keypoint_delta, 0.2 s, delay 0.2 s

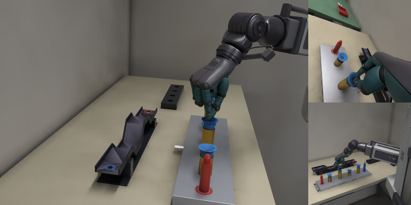R 144 258 707, 2 100 1, -85 2 -53, 0, tips 16 42 121, 21 54 121, 7 33 70, -8 29 64, -17 31 56. Base. Camera 1214, 1 32 95, 100 -4 0

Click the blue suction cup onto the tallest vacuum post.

R500511500t500502499i499498500m500500500r500500498l501500501 B500500500
